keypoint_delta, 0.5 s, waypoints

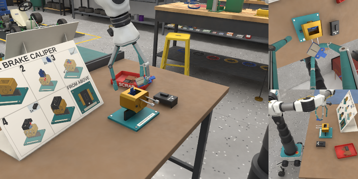R 26 336 761, 30 95 10, 94 -31 16, 86, tips 0 -87 200, 29 13 200, -27 13 200. Base. Camera 527, 1 44 90, 100 -2 0

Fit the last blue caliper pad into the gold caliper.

R461542585601485488525445371i478497495m520498495 B500500500
